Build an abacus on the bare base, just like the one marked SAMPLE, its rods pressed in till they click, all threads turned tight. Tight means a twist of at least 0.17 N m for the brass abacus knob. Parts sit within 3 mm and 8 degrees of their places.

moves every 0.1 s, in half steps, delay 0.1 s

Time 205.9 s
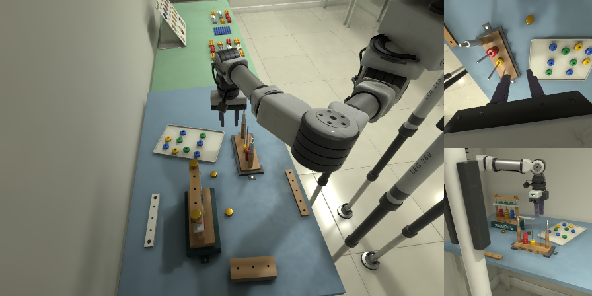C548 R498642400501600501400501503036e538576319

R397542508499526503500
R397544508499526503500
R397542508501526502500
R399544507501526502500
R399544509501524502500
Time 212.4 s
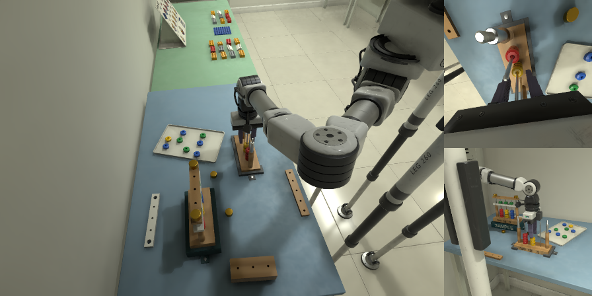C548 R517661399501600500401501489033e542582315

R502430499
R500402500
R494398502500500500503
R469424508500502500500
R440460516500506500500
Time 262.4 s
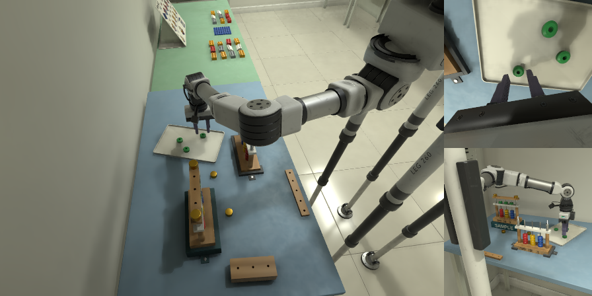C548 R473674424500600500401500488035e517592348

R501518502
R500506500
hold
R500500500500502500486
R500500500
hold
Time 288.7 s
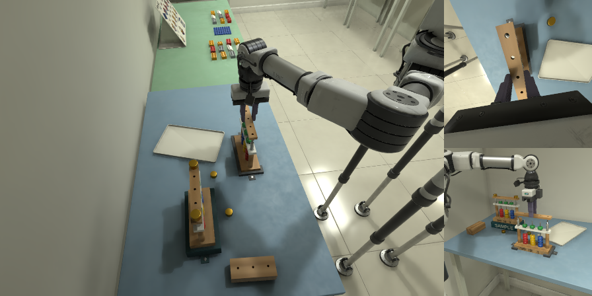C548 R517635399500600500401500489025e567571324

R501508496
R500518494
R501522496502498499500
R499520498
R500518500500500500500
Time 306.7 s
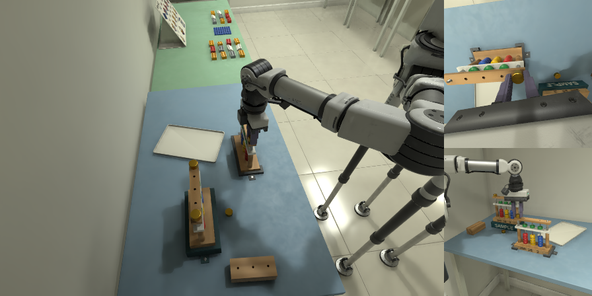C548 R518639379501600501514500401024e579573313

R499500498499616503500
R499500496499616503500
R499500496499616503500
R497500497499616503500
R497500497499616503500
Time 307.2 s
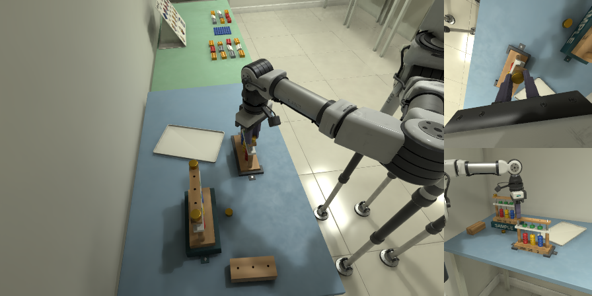C548 R518639380500600500421500438024e579578312

R497500497499616503500
R497500497499618504500
R497500497499618504500
R497500499499616504500
R497500499499616503500
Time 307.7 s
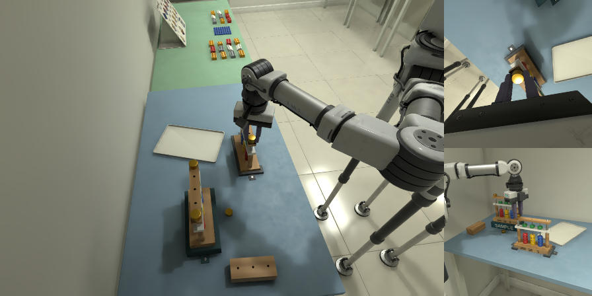C548 R518639379500600501407500538024e579582312

R497500499499616503500
R499500498499616503500
R499502498499616503500
R499500498499616503500
R499500498499616503500
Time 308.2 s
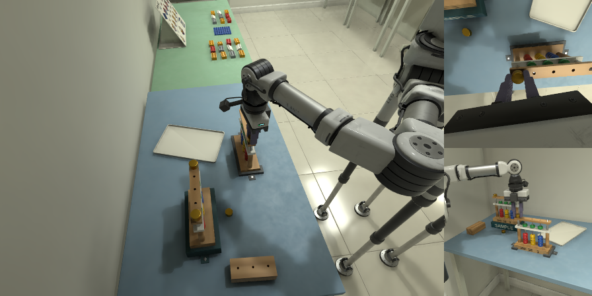C548 R518639380500600501485499599024e578586312

R499500498499608503510
R499500496499570503507
R499500496500528500500
hold
hold
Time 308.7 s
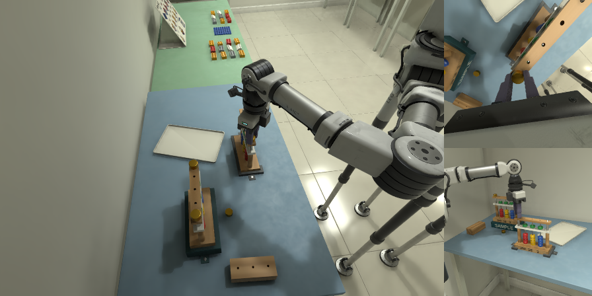C548 R518639379500600501555499583025e578588311

R500500500
hold
hold
R500500500500454500500e500502500
R500500500499408498500
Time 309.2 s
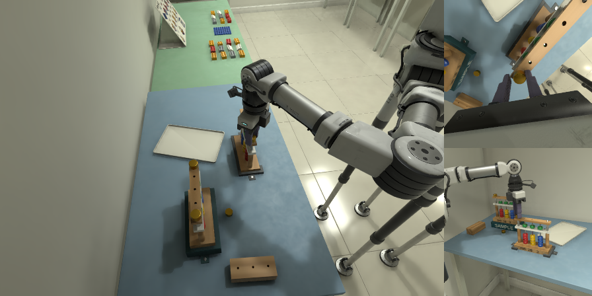C548 R518639379500600501553499585031e578588311

R500500500499384498500
R498500501499384498500
R500500500499384498500
R501500502501384497500e500496500
R501500502501384497500
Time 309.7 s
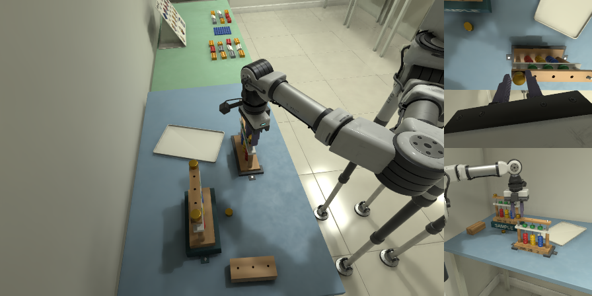C548 R518639379500600500456500590031e578585312

R500500500501384497500
R500500500499382498500
R500500500499382498500
R500500500501384497500
R500500500501384497500
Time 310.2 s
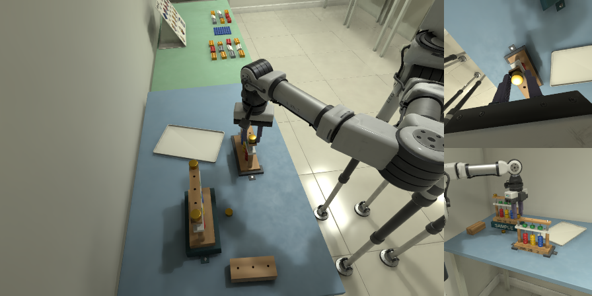C548 R518639379500600501400500506031e578582312

R500500500501384497500
R500500500499384498500
R500500500499384498500e503486501
R500500500499384498500
R500500500501384497500
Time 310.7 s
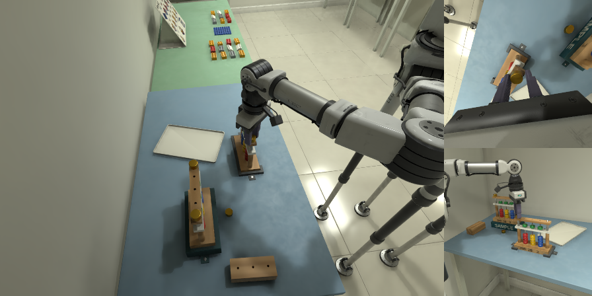C548 R518640379500600501444501417031e579577312

R500500500499384498500
R500500500499382498500
R500500500499382498500e503480503
R500500500502384499500
R500500500501384497500
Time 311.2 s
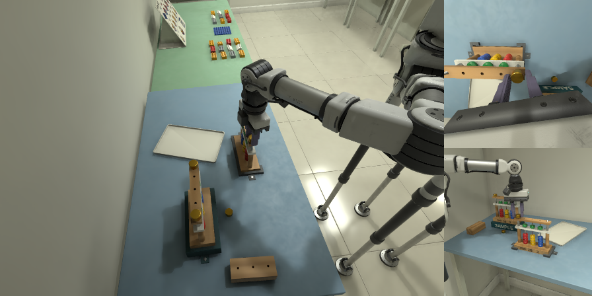C548 R518640379500600501544501410031e580572313

R500498500501384497500
R500500500499384498500
R500500500499384498500e501476508
R500500500499392498500
R500500500501430497500
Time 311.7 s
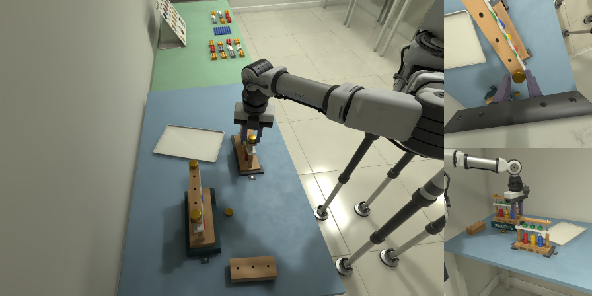C548 R518639379499600501600501492031e581565315

R500500500500472500500
hold
R500500500500500500484
hold
hold
hold
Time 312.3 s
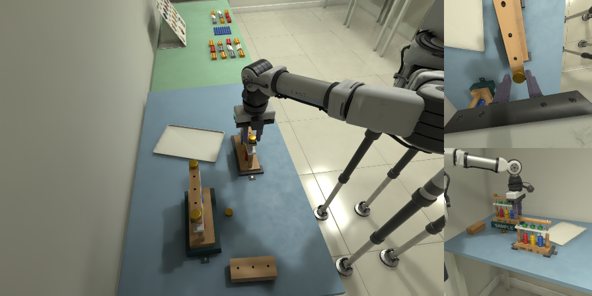C548 R518640379499600501599500514031e581563315

hold
hold
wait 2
R498500501500546500500
R498500501499594503500
R500500500499616503500
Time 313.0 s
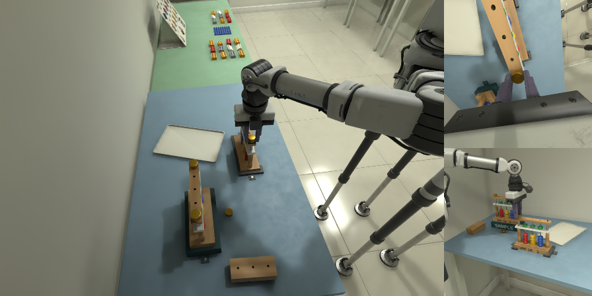C548 R518639379500600501600500493024e581564315

R500500500499616503500
R500500500499616503500
R500500500499616503500
R499500498499616503500
R499500498499616503500
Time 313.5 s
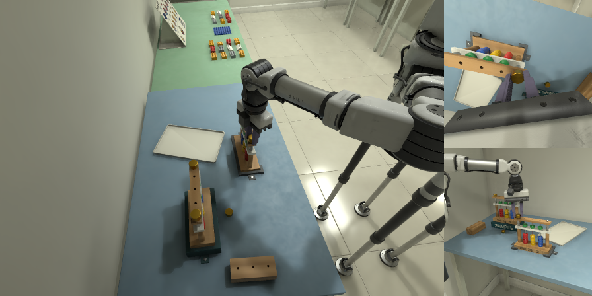C548 R518640379500600501544501410024e580570314

R499498498499616503500
R499498498499616504500
R499498498499616503500
R499500496499618503500
R499500496499618503500
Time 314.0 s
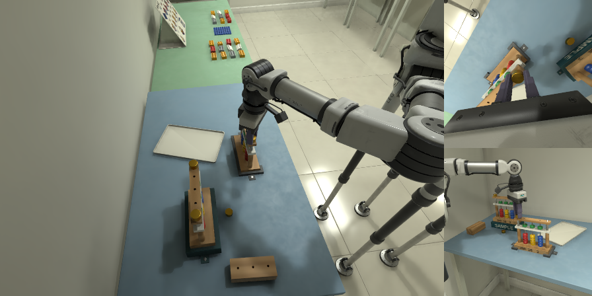C548 R518640380499600501445500417024e579576312

R499500496499616503500
R499500496497616503500
R497500497498616505500
R497500497499616504500
R497500497499616504500
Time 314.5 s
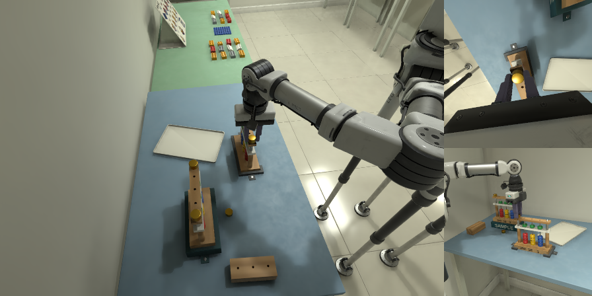C548 R518640380500600501400499507024e579581312

R497500497498616505500
R497500499498616505500
R499500498499616504500
R499500498499616503500
R499500498499616503500
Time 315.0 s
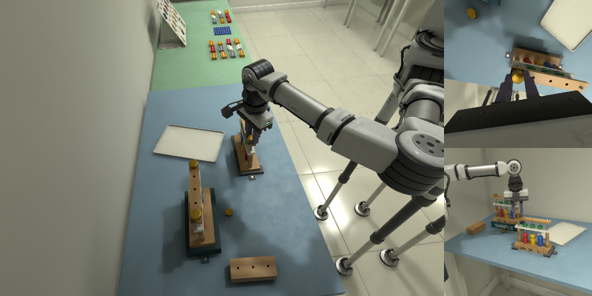C548 R518640379499600501455498589024e579584311

R499500498499616503500
R499500498499616503500
R499500498499610503510
R499500498499570503507
R499500498499528503500
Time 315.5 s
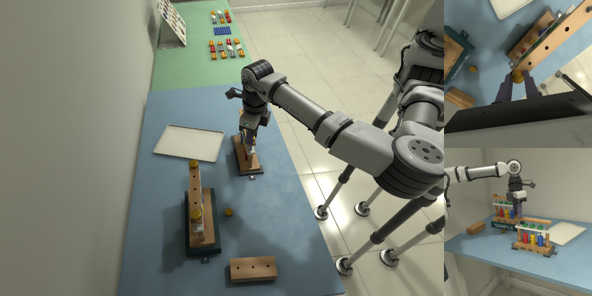C548 R518640379500600502551498586024e578587311

hold
hold
hold
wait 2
R500500500500454500500e500502500
R500500500501406497500
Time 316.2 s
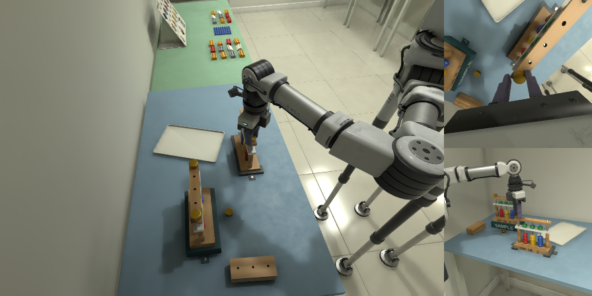C548 R518640379499600501555499584031e578587311

R500500500501384497500
R498500501501384497500
R500500500501384497500
R500500500503384497500
R500500500501384497500e502492499
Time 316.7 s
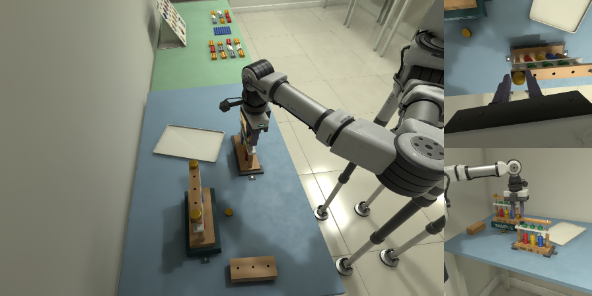C548 R518640379499600501465499594031e579585311

R500500500501384497500
R500500500501384497500
R500500500502384499500
R500500500502382499500
R500500500501382497500e502490499
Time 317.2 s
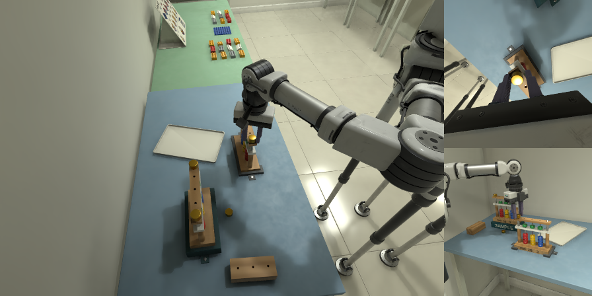C548 R518640379499600501401499517031e579582311

R500500500501384497500
R500500500501384497500
R500500500501384497500
R500500500501384497500
R500500500502384499500
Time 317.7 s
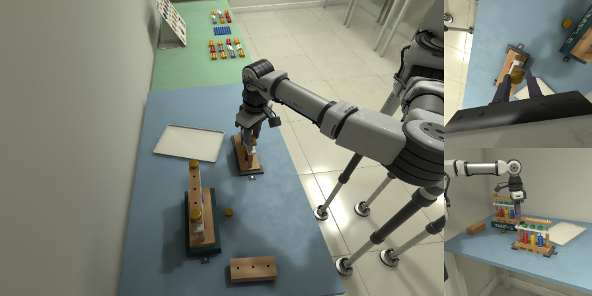C548 R518640379499600501436500423031e579578312

R500500500502384499500
R500500500501384497500e501482504
R500498500501384497500
R500500500501384497500
R500500500501382497500
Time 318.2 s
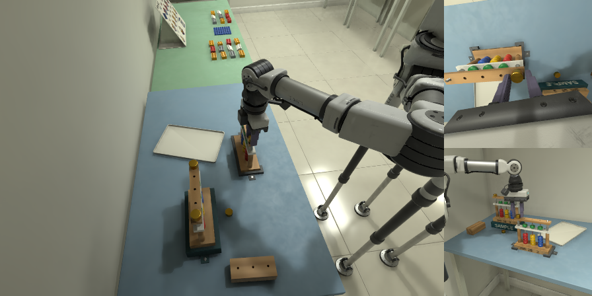C548 R518640379499600500534501406031e580572313

R500500500501382497500e500480506
R500500500501384497500
R500500500501384497500
R500500500502392499500
R500500500500430500500
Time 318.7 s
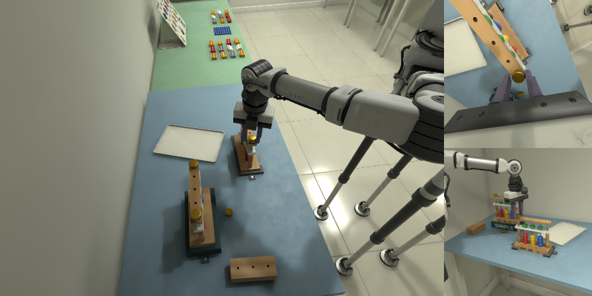C548 R518640379500600501598500483031e580566315

R500500500500472500500
hold
R500500500500500500484
hold
hold
hold
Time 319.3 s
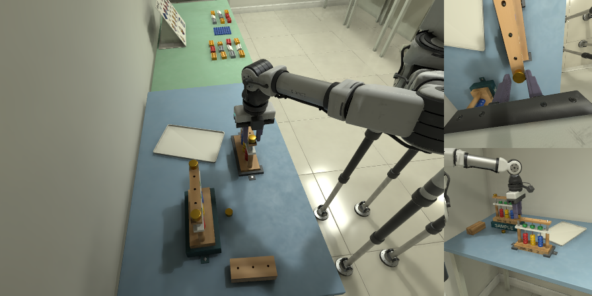C548 R518640379499600501599501514031e581563315

hold
hold
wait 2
R500500500500546500500
R500500500500594500500
R500500500498616501500e495534491
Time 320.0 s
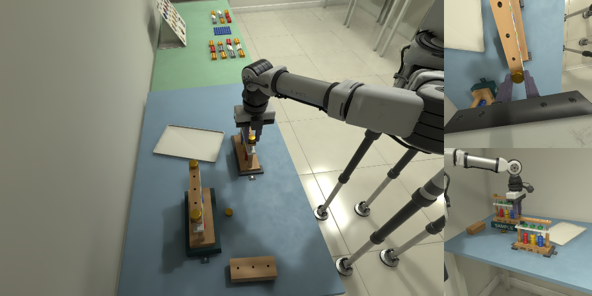C548 R518640379499600501600501503024e581564315

R500500500499616503500
R500498500499616503500
R500498500499616503500
R499498498499616503500
R499498498499616503500
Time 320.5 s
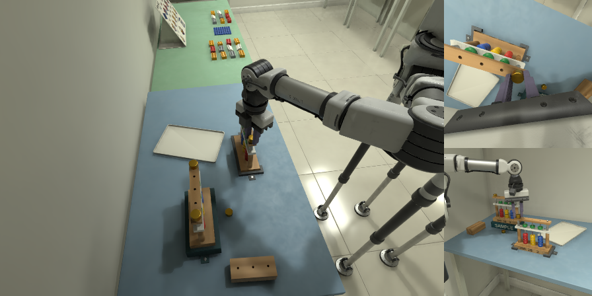C548 R518640379500600500553500415024e580571313

R499498498499616503500
R499498498497616503500
R499498498497618503500
R499498498497618503500
R499498496497616503500
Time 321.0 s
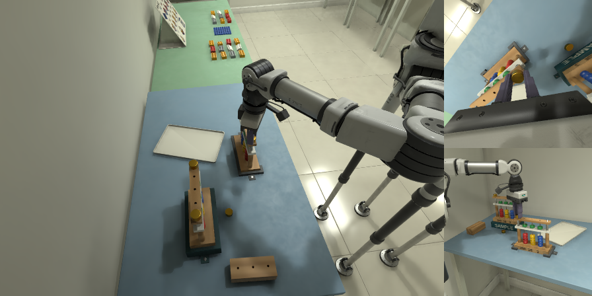C548 R518640380499600500453500412024e579577312

R499498496497616503500
R499498496497616503500
R499500496497616503500
R497500497497616503500
R497500497497616503500
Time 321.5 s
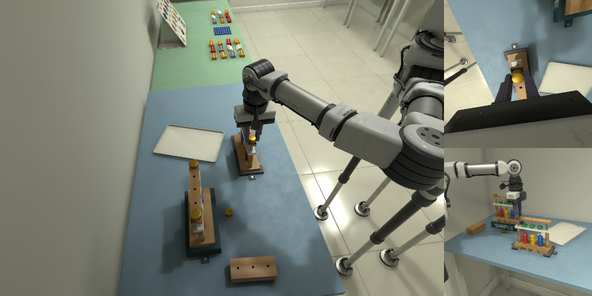C548 R518640380499600501400499496024e579581312

R497500497497616503500
R497500499499616504500
R499500498499616504500
R499500498499616503500
R499500498499618503500
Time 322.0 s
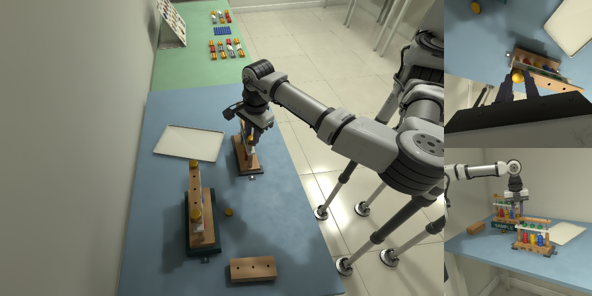C548 R518640379499600501446498584024e579584311

R499500498497618503500
R499500498497616503500
R499500498499608503510
R499500498498570501507
R499500498498528501500
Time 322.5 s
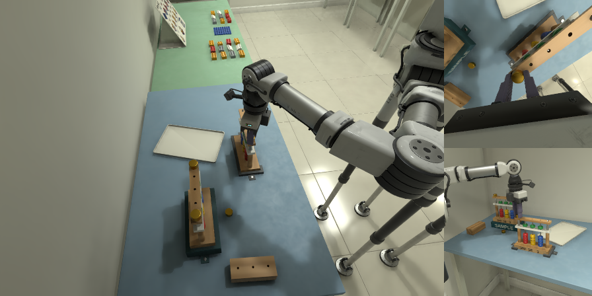C548 R518640379499600502544499590024e579587311

hold
hold
hold
R500500500500454500500e500500500
R500500500501408497500
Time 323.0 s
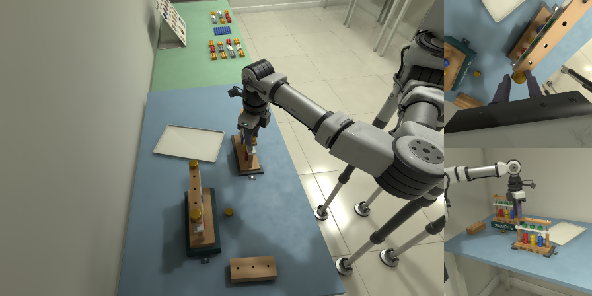C548 R518640379499600501553500585031e578587311

R500500500501384497500
R500500500501384497500
R500500500501384497500
R500500500501384497500e502492499
R500500500501382497500
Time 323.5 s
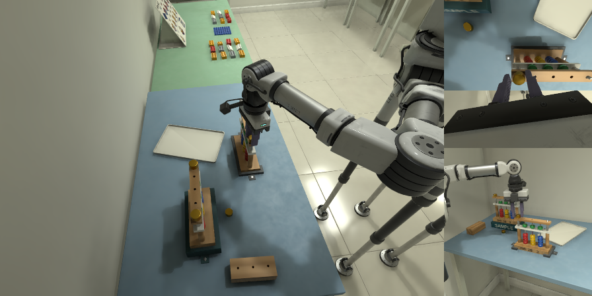C548 R518640379499600501455499590031e579585311

R501500502501382497500
R500500500501384497500
R500500500501384497500
R500500500501384497500e502490499
R500500500502384499500
